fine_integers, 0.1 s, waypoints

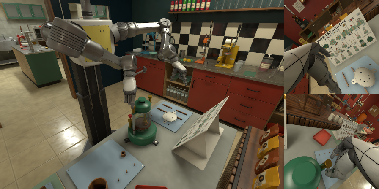R 522 -74 294, 0 0 -100, 67 -74 -1, 23, tips 14 23 134, 17 77 135, 7 47 80, -10 44 71. L 569 351 301, 0 0 -100, -100 -1 0, 74, tips 9 10 133, 17 -112 134, 7 -47 80, -11 -43 72. Base. Camera 980 -506 700, -59 65 -48, 74 67 0
52178,-7443,29367,-29274,-11273,44,2277,1403,2307,13438,1662,7696,13533,660,4712,8026,-1030,4391,7136,56863,35127,30144,22336,-22065,-17,7357,873,1019,13299,1681,-11221,13416,667,-4697,8001,-1067,-4340,7158,0,0,0

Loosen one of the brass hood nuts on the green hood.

52127,-7435,28634,-29237,-11340,69,2303,1429,2367,13440,1665,7772,13548,652,4625,8031,-1045,4292,7218,56870,35147,30123,22461,-22104,115,7367,876,997,13307,1749,-11248,13483,702,-4678,8075,-1080,-4354,7173,73,-64,-6
